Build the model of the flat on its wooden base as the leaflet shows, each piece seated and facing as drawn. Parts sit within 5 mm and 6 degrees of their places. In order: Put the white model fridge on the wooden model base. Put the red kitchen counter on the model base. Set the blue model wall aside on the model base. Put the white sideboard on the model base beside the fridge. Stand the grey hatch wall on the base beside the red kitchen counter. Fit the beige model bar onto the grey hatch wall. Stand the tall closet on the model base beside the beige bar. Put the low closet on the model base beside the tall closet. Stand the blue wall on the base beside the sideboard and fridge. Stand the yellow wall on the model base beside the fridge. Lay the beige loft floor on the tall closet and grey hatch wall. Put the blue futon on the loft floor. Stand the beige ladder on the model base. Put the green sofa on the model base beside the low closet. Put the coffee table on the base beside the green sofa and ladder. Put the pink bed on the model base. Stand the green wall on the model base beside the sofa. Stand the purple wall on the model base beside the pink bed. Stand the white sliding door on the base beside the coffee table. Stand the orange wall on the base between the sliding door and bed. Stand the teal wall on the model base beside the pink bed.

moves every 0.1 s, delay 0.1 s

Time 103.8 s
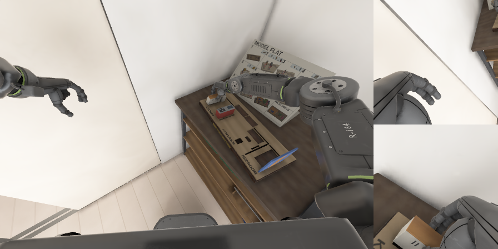C552 R539625399486598511463485592020t513522604i520554606m506555605r491535547l482535543e582555311 L417572325500600500488500401048t512491604i520431606m505430605r492466556l482468550e371543242

R496506504489500490500
R495505504490500490500
hold
hold
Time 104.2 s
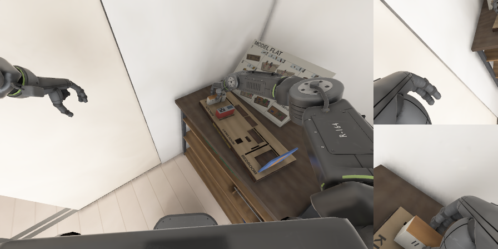C552 R538627400494600502463496593020t513522604i520554606m506555605r491535547l482535543e575557313 L417572325500600500488500401048t512491604i520431606m505430605r492466556l482468550e371543242

hold
hold
hold
hold
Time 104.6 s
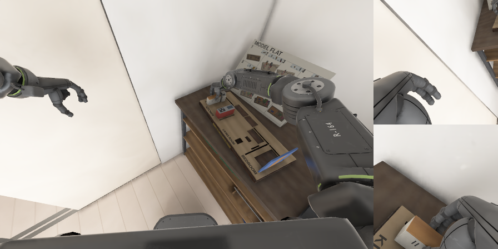C552 R538627400497600499462499593020t513522604i520554606m506555605r491535547l482535543e573557314 L417572325500600500488500401048t512491604i520431606m505430605r492466556l482468550e371543242

hold
R501500498
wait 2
Rt500509498i500495498m499495498
Rt500499500i500499500m500499500
Ri500501500m500501500
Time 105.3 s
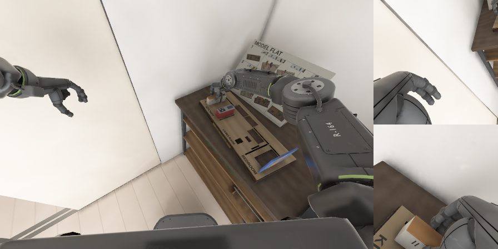C552 R538628400497600500463499593020t513522604i520554606m505555605r491535547l482535543e573557314 L417572325500600500488500401048t512491604i520431606m505430605r492466556l482468550e371543242

Rt500499500i499502500m500502500
Rt500499500i500502500m500503500
Rt500498500i500503500m500503500
Rt500494500i500508500m500506500r500499503l500500502
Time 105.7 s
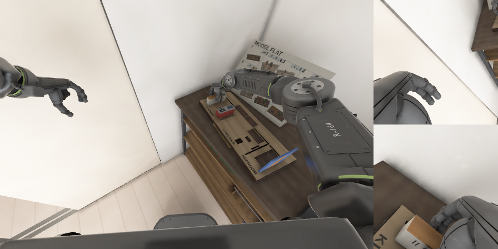C552 R538628400497600499462499593025t512520604i520556606m505557605r491535547l482535543e573558313 L417572325500600500488500401048t512491604i520431606m505430605r492466556l482468550e371543242

Rt500496500i500507499l500499503
Rt500498500i500504499r500498504l500499505
Rr500500505
R501495498r500500504
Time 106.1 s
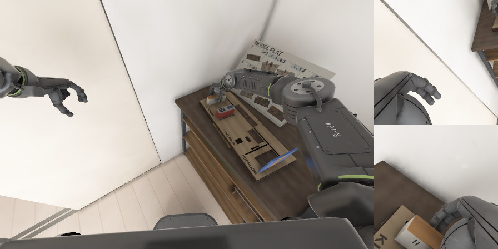C552 R538628400497600499463499593035t512515604i520563605m505563605r491534550l482534546e573558314 L417572325500600500488500401048t512491604i520431606m505430605r492466556l482468550e371543242

R501489498l500500501
R502477497r500500502l500500501e505483500
R503464496
R509457489500503500500t500505500i500496500m500495500l501499502
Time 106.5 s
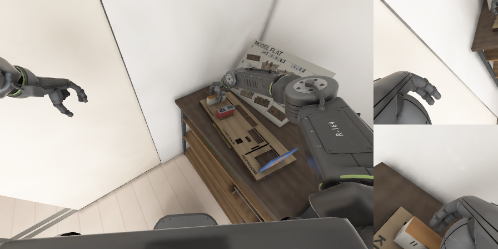C552 R538624400497600500463499593035t512515604i520563605m505563605r491534555l481533549e575553313 L417572325500600500488500401048t512491604i520431606m505430605r492466556l482468550e371543241

R518458476499506500500l501499501e534460486
R528463463499510500500i500496500m500495500e548461476
R535468454499512499500t500504500i500496500m500495500e557472468
R538470450500513499500i500496500e558479463
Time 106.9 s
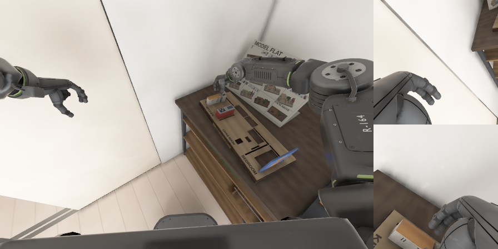C552 R542613395498600500467500594026t512520604i520560605m505558605r491534556l482533550e583544310 L417572325500600499488500401048t512491604i520431606m505430605r492466556l482468550e371543241

R539471449500513499500t500501500i500498500m500499500
R539472449500513499500t500504499i500498500m500497499r500500499
R538473450499513499500t500501500m500499500r501500500
R535476454499512499500t500503500m500498500r500500499
